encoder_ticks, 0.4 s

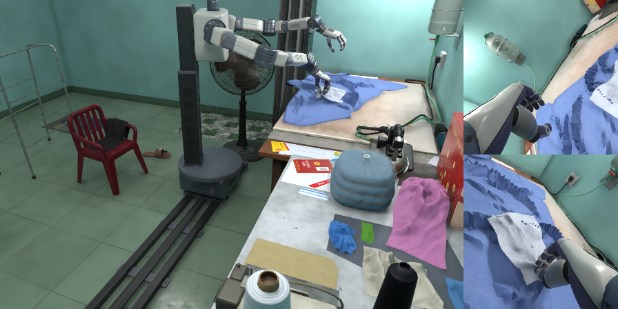R joints 75 40 -91 83 -129 47 -134, 681 -186 834, 5 0 -100, 98 21 5, 0, tips 16 43 122, 20 57 125, 4 54 124, -12 50 122, -28 52 109. L joints 80 18 -66 59 57 -47 -1, 801 62 1023, 39 1 -92, -74 60 -31, 39, tips 15 -20 124, 21 -74 126, 4 -74 125, -13 -75 121, -28 -77 109. Torso joints 661. Base. Camera 232 -2167 1484, -3 88 -47, 100 3 0
2902,2500,1017,2992,582,2587,523,0,16,43,122,20,57,125,4,54,124,-12,50,122,-28,52,109,2954,2249,1302,2722,2694,1510,2037,39,15,-20,124,21,-74,126,4,-74,125,-13,-75,121,-28,-77,109,661,0,0,2048

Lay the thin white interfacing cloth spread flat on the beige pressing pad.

2871,2528,1011,2994,575,2582,551,0,17,56,116,20,46,121,4,49,122,-12,50,122,-28,52,109,2954,2249,1302,2722,2694,1510,2037,39,15,-20,125,21,-74,126,4,-74,125,-13,-75,121,-28,-77,109,661,0,0,2048
